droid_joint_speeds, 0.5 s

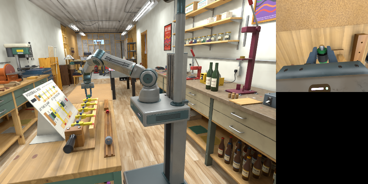R joints 27 65 -45 67 46 64 21, 485 -492 74, 0 -1 -100, -100 7 0, 29. Torso joints 591. Base. Camera 408 988 457, -25 -93 -25, -96 27 -3

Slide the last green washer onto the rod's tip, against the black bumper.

[0.00, 0.00, 0.00, 0.01, 0.00, 0.00, -0.01, 0.62, 0.000, 0.000, 0.000, 0.000]
